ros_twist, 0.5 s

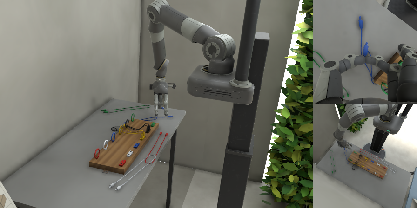R 425 -358 78, -1 1 -100, -43 90 1, 0, tips 0 -11 157, 30 95 176, 0 7 160, -30 95 176. Base. Camera -93 1482 851, 26 -89 -37, -95 -30 6

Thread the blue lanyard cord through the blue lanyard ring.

twist: {linear: {x: 0.255, y: 0.056, z: 0.008}, angular: {x: 0.10, y: 0.23, z: -0.16}}
gripper: {position: 0.000}
thumb: {thumb_x: 0.000, thumb_y: 0.000, thumb_z: 0.000}
index: {index_x: 0.000, index_y: 0.000, index_z: 0.000}
middle: {middle_x: 0.000, middle_y: 0.000, middle_z: 0.000}
ring: {ring_x: 0.000, ring_y: 0.000, ring_z: 0.000}
cmd_vel: {linear: {x: 0.000, y: 0.000}, angular: {z: 0.000}}
